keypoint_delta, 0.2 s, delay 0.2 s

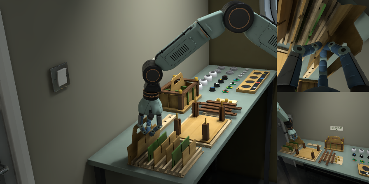R -10 671 1345, -11 99 6, -86 -13 50, 0, tips 0 -11 146, 5 4 146, -5 4 145. Base. Camera 772, -3 35 94, 100 8 0

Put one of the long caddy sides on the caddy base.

R509414513506501497498501502t500516491i484489488m517489488
